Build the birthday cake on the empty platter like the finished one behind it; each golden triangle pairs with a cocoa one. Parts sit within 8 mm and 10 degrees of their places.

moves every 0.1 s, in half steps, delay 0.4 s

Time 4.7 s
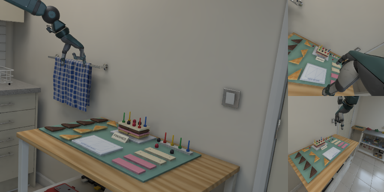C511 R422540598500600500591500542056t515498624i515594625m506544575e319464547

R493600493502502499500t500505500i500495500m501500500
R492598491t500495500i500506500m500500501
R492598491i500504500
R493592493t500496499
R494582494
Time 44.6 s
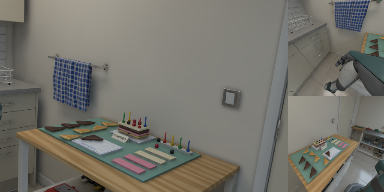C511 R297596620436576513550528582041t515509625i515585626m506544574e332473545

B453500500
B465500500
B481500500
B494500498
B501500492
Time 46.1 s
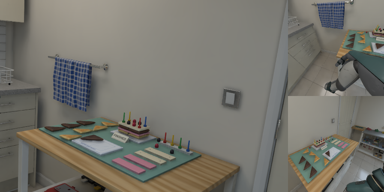C511 R327596592440576526565528571041t515509625i515585626m506544574e349473514

B500500422
B500500423
B500500428
B500500432
B500500440
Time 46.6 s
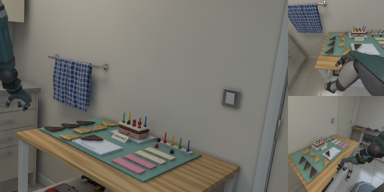C511 R362596594449576540581527551041t515509625i515585626m506544574e361473513

R500500500 B500500447
B500500456
B499499466
R500500500 B499499477
R497498499 B500499488
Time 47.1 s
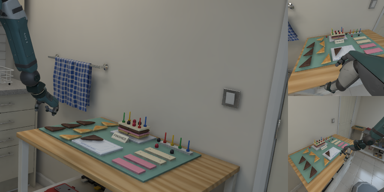C511 R400596585462576553592527526041t515509625i515585626m506544574e377473508

B504499497
B513499501
R501502502 B526500501
B539500503
B550500503
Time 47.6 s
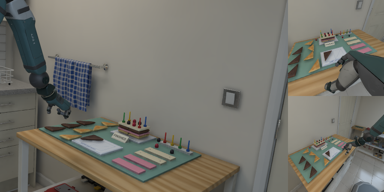C511 R411596580467576557595528517041t515509625i515585626m506544574e380473505

B557500502
B560500501
B560500501
B557500501
B551500500
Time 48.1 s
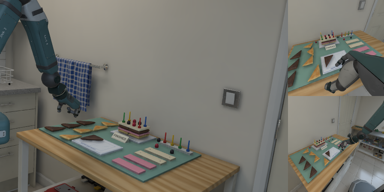C511 R422596592468576557595527517041t515509625i515585626m506544574e391473517

B541500500
B528500500
B514500500
hold
hold
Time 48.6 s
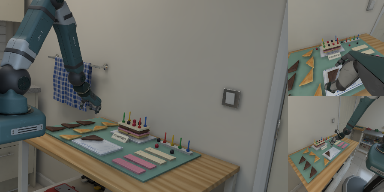C511 R444596617467576556595528517041t515509625i515585626m506544574e414473544

hold
hold
hold
hold
hold
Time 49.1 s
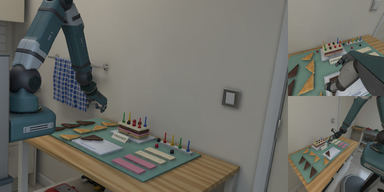C511 R447596621467576556594528518041t515509625i515585626m506544574e417473547

hold
R504504521497492495500t500497500i500502500
R508508544494482490500
R511520568491472485500
R514530588487464480500
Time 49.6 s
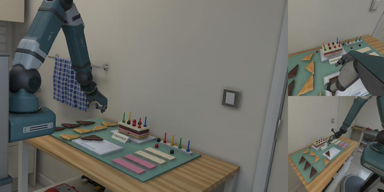C511 R448596621468576557595528517041t515509625i515585626m506544574e417473547

R518538602485458476500
R517544612486454473500
R516546614487454471500
R516548614487452471500
R516548614487454471500
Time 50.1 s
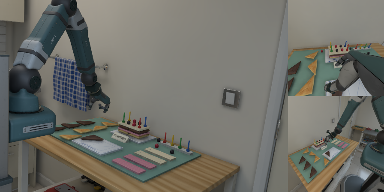C511 R450601637467585542591517538044t515506625i515587626m506544574e421482560

R516550614488454472500
R515552613488454472500
R516552610489456471500
R513550602492458475500
R511546590493464476500
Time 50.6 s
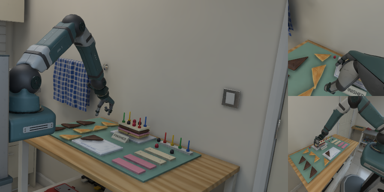C511 R454614664476595518572505569045t515506625i515587626m506544574e425499576

R509538567496472482500
R507530545497482488500
R503516524499490494500
hold
hold
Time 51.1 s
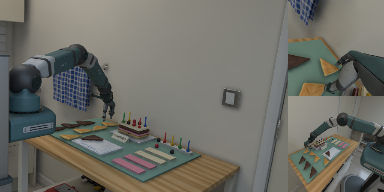C511 R459627692496600501540500592045t515506625i515587626m506544574e426531591

hold
R500514500503502501500
R500528500501504502500
R500530500
R500524500
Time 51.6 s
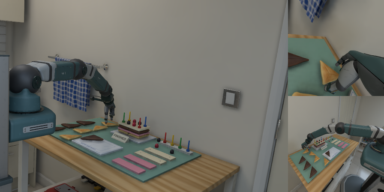C511 R459631698502600499531500595045t515506625i515587626m506544574e426544593

R500518500
R500512500
hold
hold
hold
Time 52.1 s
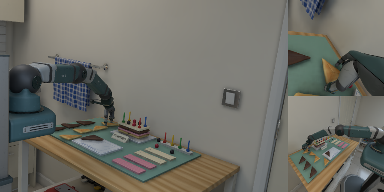C511 R459637698500600500533500594045t515506625i515587626m506544574e426550593

R500498500t500503500i500497500
R500496500
R500496500i500497500
Rt500503500i500497500
Ri500496500
Rt500503500
